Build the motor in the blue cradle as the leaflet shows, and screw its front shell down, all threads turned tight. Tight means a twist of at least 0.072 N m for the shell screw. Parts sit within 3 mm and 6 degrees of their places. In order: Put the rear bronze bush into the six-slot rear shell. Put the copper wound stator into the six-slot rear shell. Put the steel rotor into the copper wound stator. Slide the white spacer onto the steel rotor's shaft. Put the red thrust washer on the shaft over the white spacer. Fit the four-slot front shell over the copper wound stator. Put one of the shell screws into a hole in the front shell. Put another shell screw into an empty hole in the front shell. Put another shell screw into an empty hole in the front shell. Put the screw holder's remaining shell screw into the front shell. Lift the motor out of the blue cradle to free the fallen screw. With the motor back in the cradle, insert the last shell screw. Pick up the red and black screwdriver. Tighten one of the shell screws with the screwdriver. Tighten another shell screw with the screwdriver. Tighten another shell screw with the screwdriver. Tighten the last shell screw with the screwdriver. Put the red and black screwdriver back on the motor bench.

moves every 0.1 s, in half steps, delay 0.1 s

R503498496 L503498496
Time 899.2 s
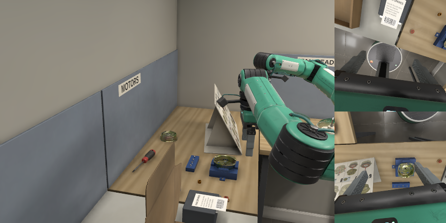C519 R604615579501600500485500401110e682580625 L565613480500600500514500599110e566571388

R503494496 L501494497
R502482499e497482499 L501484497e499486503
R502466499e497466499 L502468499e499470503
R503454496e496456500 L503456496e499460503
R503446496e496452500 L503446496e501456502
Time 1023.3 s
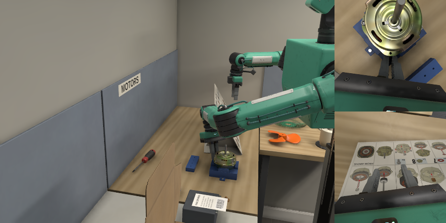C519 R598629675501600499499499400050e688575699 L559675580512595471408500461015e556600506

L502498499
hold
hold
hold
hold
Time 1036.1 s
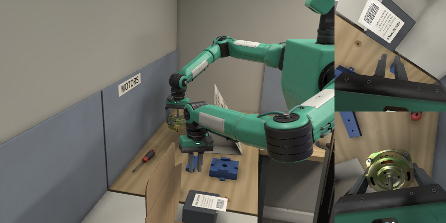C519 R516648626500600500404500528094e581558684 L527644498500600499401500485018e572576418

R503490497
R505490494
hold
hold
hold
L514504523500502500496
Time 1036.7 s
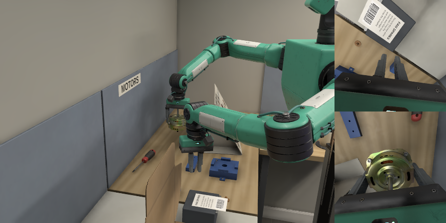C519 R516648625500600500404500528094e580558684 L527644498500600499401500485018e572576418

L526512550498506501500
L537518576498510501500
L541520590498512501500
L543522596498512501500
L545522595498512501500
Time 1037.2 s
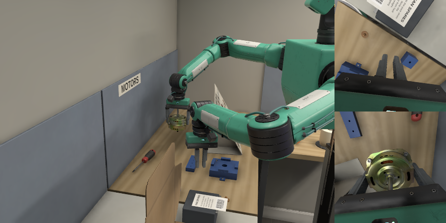C519 R516648625500600500404500528094e580558684 L535649518500600497400500494014e562581432

L545522595497512499500
L545522595498512501500
L545522595498512501500
L545522595498512501500e473518593
L544520593498512501500
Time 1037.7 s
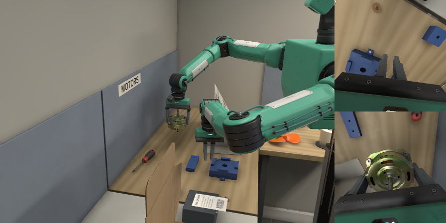C519 R516648625500600500404500528094e580557684 L547656545500600494400500505014e553588456

L544520593498512501500
L544522593498512501500
L544522593500512500500
L540528586500512500500
L536532573500510500500
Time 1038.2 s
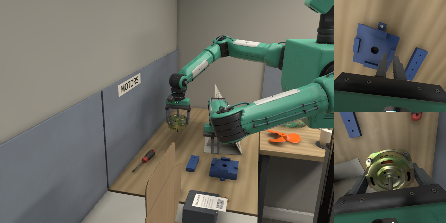C519 R516648625500600500404500528094e580557683 L557662569499600492401501516014e551592479

L522534543500506500500
L509532516501502502500
L504520499
hold
hold
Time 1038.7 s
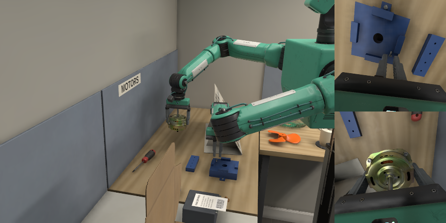C519 R516648625500600500404500528094e580557683 L561670577499600492402500519014e553597491

hold
hold
hold
hold
L503496495
hold
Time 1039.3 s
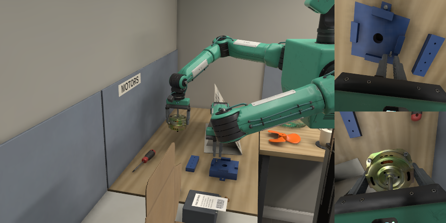C519 R516648625500600500404500528094e580557683 L561670577499600492402500519014e553597490

hold
hold
L503508503500512500500
L505516509500524500500
L504520507500518500500
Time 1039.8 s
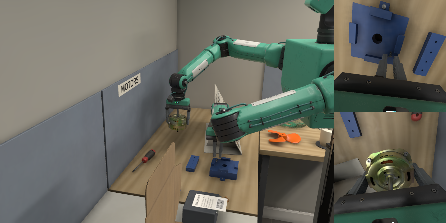C519 R516648625500600500404500528094e580557683 L561672578498600492404500528014e553598492

L503518501500508500500
L502510499
hold
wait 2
L503500497
hold
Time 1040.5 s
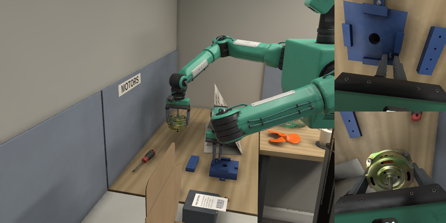C519 R516648625500600500404500528094e580557683 L561674578498600492405501531014e553599493

L503500497
L504502499
hold
L503500497
L503500497
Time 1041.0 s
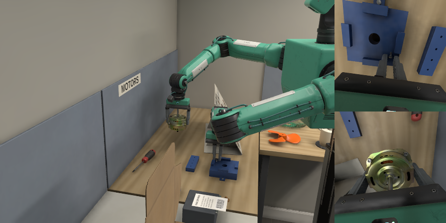C519 R516648625500600500404500528094e580557683 L561675579498600492405501531014e553599493

L503502497
hold
L501502497
L503498497
hold
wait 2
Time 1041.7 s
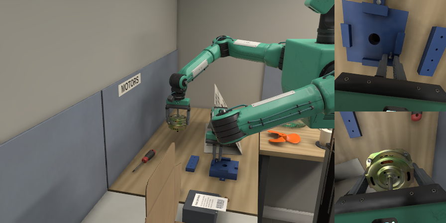C519 R516648625500600500404500528094e580557683 L561676578498600492405501531014e554599493

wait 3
L502498499
hold
hold
L503496497500500500493
hold
hold
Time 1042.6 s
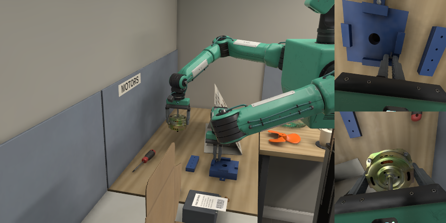C519 R516648625500600500404500528094e580557683 L561675578498600492405501531008e554599493

hold
L502498499501500502497
L502498499501500502505
hold
L503498497
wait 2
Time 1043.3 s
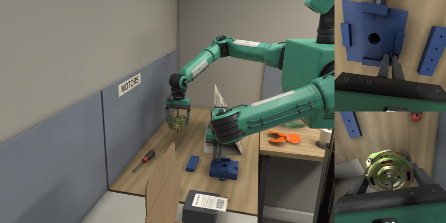C519 R516648625500600500404500528094e580557683 L561676579497600492405500531008e553599493

hold
L503472497
L503442497
L502418499
L502404499
L499398498
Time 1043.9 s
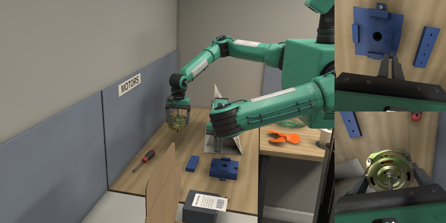C519 R516648625500600500404500528094e580557683 L561662579497600492405500531008e551594492

L494408494503498497500
L471434488517492495500
L446460481533484492500
L425480475545478490500
L413492471551474490500
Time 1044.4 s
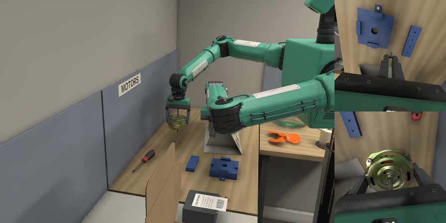C519 R516648626500600500404500528094e580557683 L552644576502600509403500523008e549586481

L414498473554474491500
L419504477553476496500
L441520487554484498500
L465538494554492498500
L486554502556496499500
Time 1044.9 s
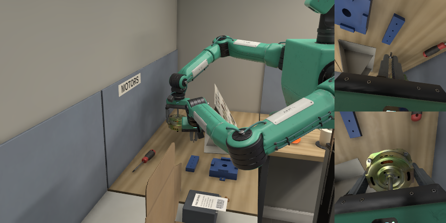C519 R516648625500600500404500528094e580557684 L531647571503583556400501504008e558600454

L500564506556498499500
L504566505551498501500
L504564505544498501500
L505558503527500500500
L504550501
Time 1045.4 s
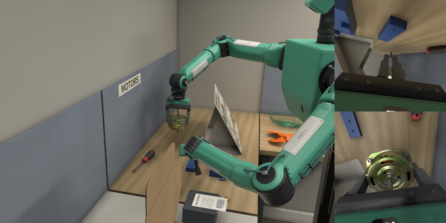C519 R516648625500600500404500528094e580557684 L530666573502548588400501502008e580628447

L502538499
L504530499
L503516497
hold
hold
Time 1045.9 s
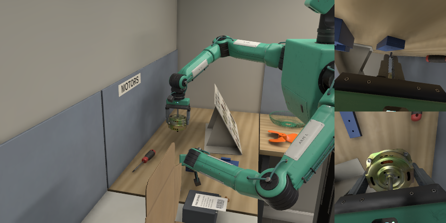C519 R516648625500600500404500528094e580557683 L530673573502548588400500502008e582631450

hold
L504498499
L504500499
L504502499
L504504499
L502504499
L502502499
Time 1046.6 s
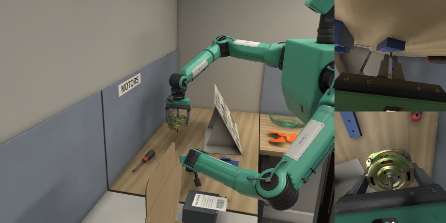C519 R516648625500600500404500528094e580557683 L530674573502548588400500502008e582632450

L503502497
L503506497
L501506497
L504502499
L504500499
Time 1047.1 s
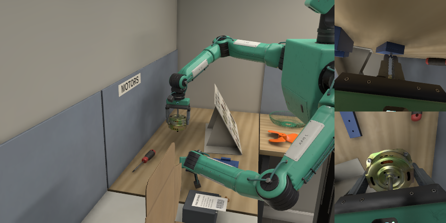C519 R516648625500600500404500528094e580557683 L530676573502548588400500502008e583632451

L504500499
hold
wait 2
L504498499501500502510
L504498499501500502508
hold
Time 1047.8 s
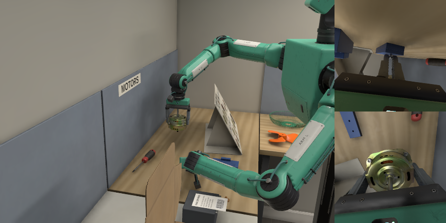C519 R516648625500600500404500528094e580557683 L530676573502548588400500502017e583633451

hold
L501496497
L502488493
L503478489
L503462489
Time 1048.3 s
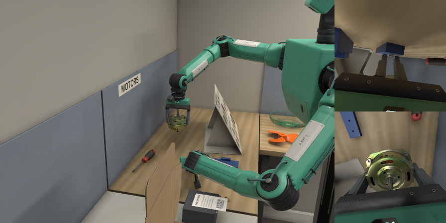C519 R516648625500600500404500528094e580557684 L530675572502548588400500502016e583632449

L501446491
L503430501494500500500
L502424508485500500500
L503444503468500499500
L505474494452500500500
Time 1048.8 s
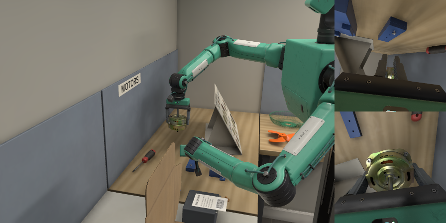C519 R516648625500600500404500528094e580557684 L530659572502555583400500502016e573619446

L503486491444500501500
L502488487440500502500
L502486485440500502500
L501484483441500500500
L501484483441500500500
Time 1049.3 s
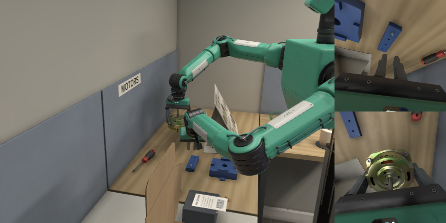C519 R516648625500600500404500528094e580557684 L530656570501590543400500502016e556599459

L503482484442500502500
L504484486450500501500
L505486488463500501500
L503490491479500500500
hold
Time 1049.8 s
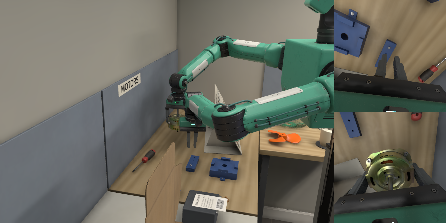C519 R516648626500600500404500528094e580557683 L530653567500600502400500502016e550588475

hold
hold
hold
hold
L504498501
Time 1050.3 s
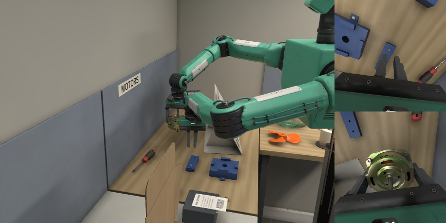C519 R516648625500600500404500528094e580557683 L530653566500600499400500502016e549587476

hold
hold
hold
L503468497
L504438499
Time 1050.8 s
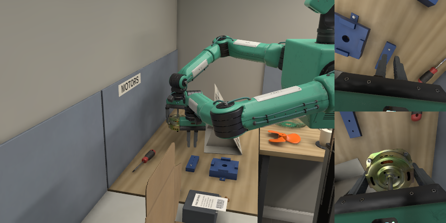C519 R516648625500600500404500528094e580557683 L530650567500600499400500502016e549586476

L504410499
L504396499
L503390497
L504396499500496500500
L504404505500480500500
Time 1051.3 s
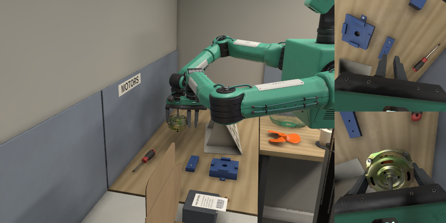C519 R516648625500600500404500528094e580557683 L530627567500600499400500502016e547575476

L502422512500460500500
L500460521500436500500
L499500523500424500500
L501528516500450500500
L502544506501482502500
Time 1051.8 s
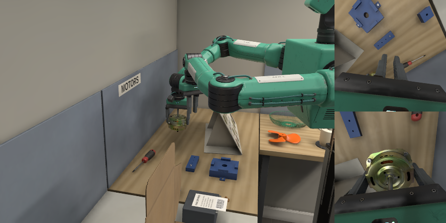C519 R516648626500600500404500528094e580557683 L529617572501600499412500453016e546569482

L502554499
L503562497
L503568497
L503572497
L503572497
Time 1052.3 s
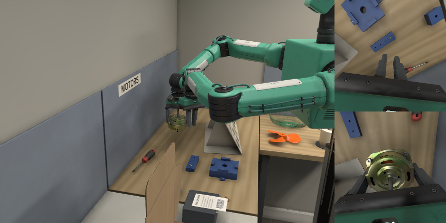C519 R516648625500600500404500528094e580557683 L529635573500600499412500452016e547578482

L503572497
L503570497
L503570497
L504570499
L503572497
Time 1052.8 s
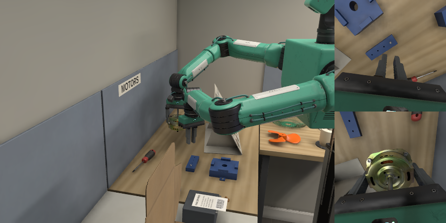C519 R516648625500600500404500528094e580557683 L529653572500600499412500452016e549587482

L501570497
L503568497
L504558499
L503544497
L501522497
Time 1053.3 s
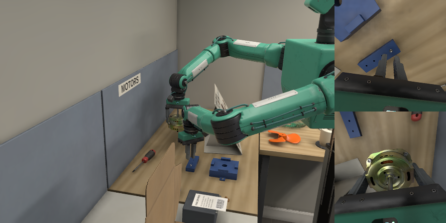C519 R516648625500600500404500528094e580557683 L529672573500600499412500452016e552596485

hold
hold
hold
L503498497
hold
L503498495
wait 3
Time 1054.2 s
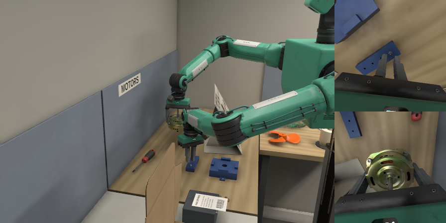C519 R516648625500600500404500528094e580557683 L529674572500600499412500452016e552598485

L504518499
L506536498
L506528498
hold
hold
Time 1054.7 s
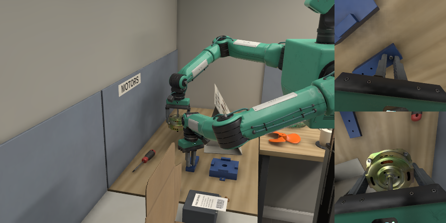C519 R516648625500600500404500528094e580557683 L530679572500600499412500452016e554600486

L501496497500500500491
hold
hold
L504498499
hold
L503498497501500502497
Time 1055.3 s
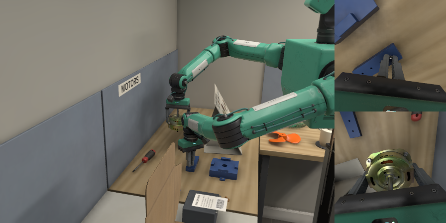C519 R516648625500600500404500528094e580557683 L529679572500600499412500452008e554600486

hold
hold
L503488497
L504474499
L502448499
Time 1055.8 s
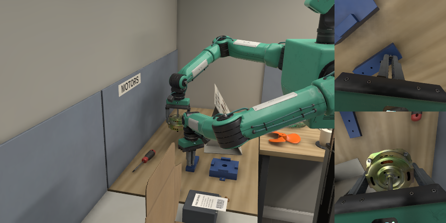C519 R516648625500600500404500528094e580557683 L530678572500600499412499452008e553600485

L501424497
L503410489
L499408477
L495430451499500498500
L490458423
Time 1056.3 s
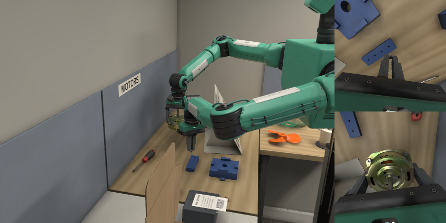C519 R516648625500600500404500528094e580557683 L529657569499600499412499452008e550590481

L488480401
L486490389
L485494387
R505490496 L485494387
R511490482 L486494389
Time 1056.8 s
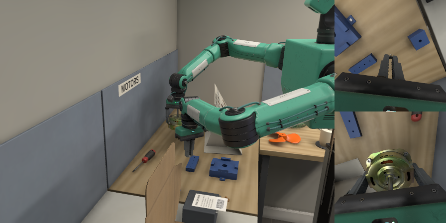C519 R516648625500600500404500528094e580557683 L524653542500600499412500452008e553586457

R516490464 L485494387
R522492443 L485494387
R527492433 L486494389
R530492430 L489494405
R531490432 L492496427
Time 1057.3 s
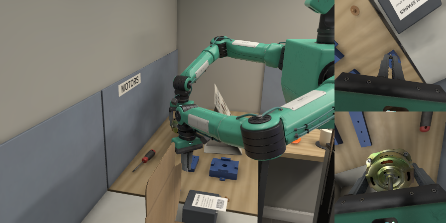C519 R522648611500600500404500528094e575558679 L520652510500600499412500452008e564582430

R531492432e468496464 L496498461
R531492433e467496462 L500498487
R535492439e473494469
R540492441
R546492446
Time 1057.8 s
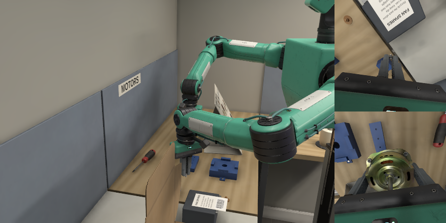C519 R531648593500600500404500528094e568557670 L519652505500600499412500452008e566581426

R551490448
R556492453
R560492456
R563492459
R563492461
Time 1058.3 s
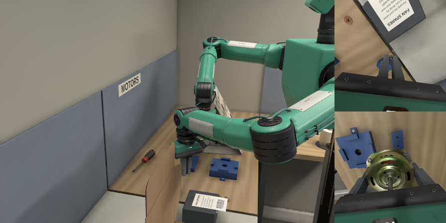C519 R545648580500600500404500528094e564558664 L519652505500600499412500452008e566581426

R563492461e482498470
R565492461
R565492461
R562494464
R551506469
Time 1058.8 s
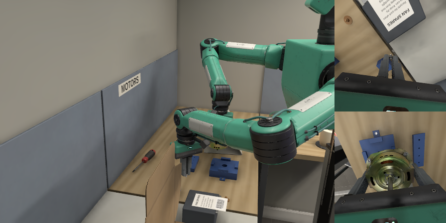C519 R562648570500600500404500528094e558559656 L519652505500600499412500452008e566581426

R537518478
R522530489
R511538496e493528485 Le497502505
R504540501e496522489
R503534501
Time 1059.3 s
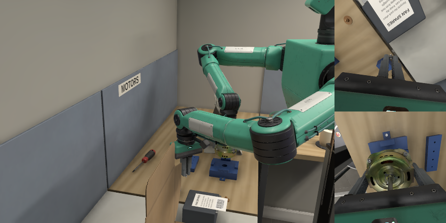C519 R567657566500600500404500528094e556565651 L519652505500600499412500452008e566581427

R503528501
R504524499
R502518499
R503512501
R503502501
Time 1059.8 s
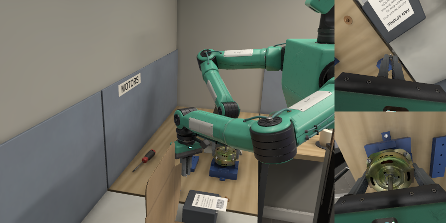C519 R567666566500600500404500528094e556571649 L519652505500600499412500452008e566581427

hold
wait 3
R503494501 L503498501
L501498504
hold
R501492502
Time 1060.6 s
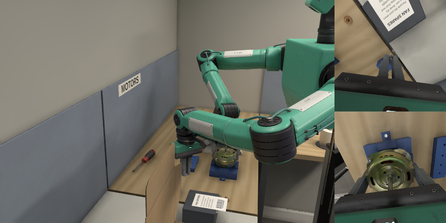C519 R567667566500600500404500528094e556572649 L519652505500600499412500452008e566581427

hold
hold
hold
R504494501
R504498501
R502500499
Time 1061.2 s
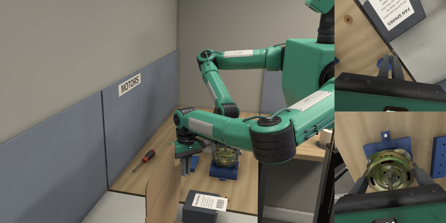C519 R567667567500600500404500528094e556572650 L518652505500600499412500452008e566581427

R502500499
R503500501
R503502501
R503500501
R502498499
